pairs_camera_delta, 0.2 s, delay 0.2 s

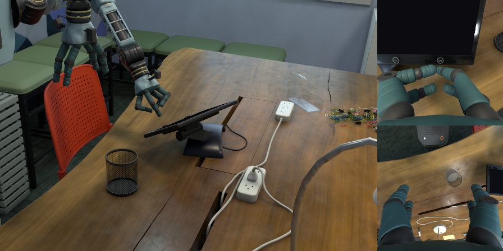R -273 -135 1187, -5 90 43, 59 -32 74, 112, tips 19 -66 131, 19 66 131, -19 66 131, -19 -66 131. L -104 -44 1599, 42 91 -3, -68 29 -67, 0, tips 1 -1 132, 19 -13 106, -19 -13 105, -19 13 106. Camera 779, 4 -90 -43

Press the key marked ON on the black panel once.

R: position x=+0 y=+0 z=+0 | L: position x=+9 y=+16 z=-3 rotation rx=+0.0 ry=+0.0 rz=+0.0 thumb thumb_x=+0 thumb_y=+0 thumb_z=+0 index index_x=+0 index_y=+0 index_z=+0 middle middle_x=+0 middle_y=+0 middle_z=+0 ring ring_x=+0 ring_y=+1 ring_z=+0
